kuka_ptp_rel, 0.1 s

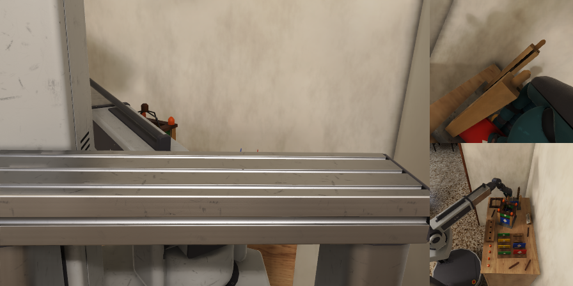R joints -32 96 173 -23 -68 38, 707 349 1060, -2 -3 -100, 100 -5 -2, 0, tips 16 40 122, 22 54 120, 6 53 123, -8 30 72, -17 30 64. Torso joints 693. Base. Camera -527 5 1492, 94 -6 -33, -5 -100 3

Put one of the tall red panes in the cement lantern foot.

SET_thumb({thumb_x 0.0, thumb_y -1.5, thumb_z 0.5})
SET_index({index_x 0.0, index_y 1.0, index_z 0.5})
SET_middle({middle_x 0.0, middle_y 1.0, middle_z 0.5})
SET_little({little_x -1.0, little_y -0.1, little_z -0.1})
